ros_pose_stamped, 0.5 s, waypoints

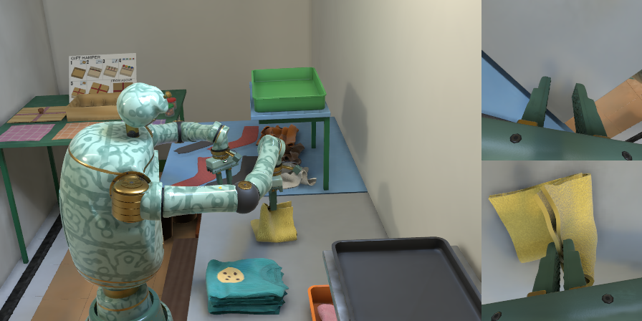R 538 18 114, 0 -3 -100, 0 -100 3, 6. L 403 248 97, 7 -1 -100, -90 -43 -6, 27. Base. Camera 217 -1658 1027, 12 91 -40, 99 -15 -5
right_pose: {position: {x: 0.5385, y: 0.0183, z: 0.1143}, orientation: {x: 1.000, y: 0.000, z: -0.002, w: 0.017}}
right_gripper: {position: 0.0063}
left_pose: {position: {x: 0.4032, y: 0.2484, z: 0.0973}, orientation: {x: -0.844, y: 0.534, z: -0.032, w: 0.013}}
left_gripper: {position: 0.0275}
base: {forward: 0.0000, left: 0.0000, turn_left: 0.000}

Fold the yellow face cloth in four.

right_pose: {position: {x: 0.5400, y: 0.0670, z: 0.0801}, orientation: {x: 1.000, y: 0.000, z: 0.000, w: 0.018}}
right_gripper: {position: 0.0074}
left_pose: {position: {x: 0.4032, y: 0.2482, z: 0.0972}, orientation: {x: -0.844, y: 0.534, z: -0.032, w: 0.013}}
base: {forward: -0.0002, left: 0.0003, turn_left: 0.000}
